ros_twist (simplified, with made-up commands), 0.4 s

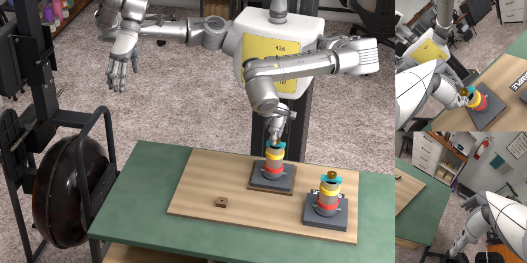R 594 -320 1121, 0 0 -100, 100 0 0, 104, tips 9 -10 133, 25 112 135, 7 113 135, -11 113 131. L 591 171 1029, -1 0 -100, 100 -3 -1, 15, tips 15 -28 134, 17 -69 135, 7 -49 68, -11 -47 60. Base. Camera 1946 521 2029, -75 -33 -58, -40 92 -1

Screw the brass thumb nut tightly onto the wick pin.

right_twist: {linear: {x: 0.000, y: 0.000, z: 0.000}, angular: {x: 0.00, y: 0.00, z: 0.00}}
right_gripper: {position: 0.104}
right_thumb: {thumb_x: 0.000, thumb_y: 0.000, thumb_z: 0.000}
right_index: {index_x: 0.000, index_y: 0.000, index_z: 0.000}
right_middle: {middle_x: 0.000, middle_y: 0.000, middle_z: 0.000}
right_ring: {ring_x: 0.000, ring_y: 0.000, ring_z: 0.000}
left_twist: {linear: {x: 0.001, y: -0.002, z: -0.005}, angular: {x: 0.00, y: 0.00, z: 1.72}}
left_gripper: {position: 0.021}
left_thumb: {thumb_x: -0.001, thumb_y: 0.008, thumb_z: 0.000}
left_index: {index_x: -0.001, index_y: -0.012, index_z: 0.000}
left_middle: {middle_x: 0.000, middle_y: 0.001, middle_z: 0.023}
left_ring: {ring_x: 0.000, ring_y: 0.007, ring_z: 0.024}
cmd_vel: {linear: {x: 0.000, y: 0.000}, angular: {z: 0.000}}
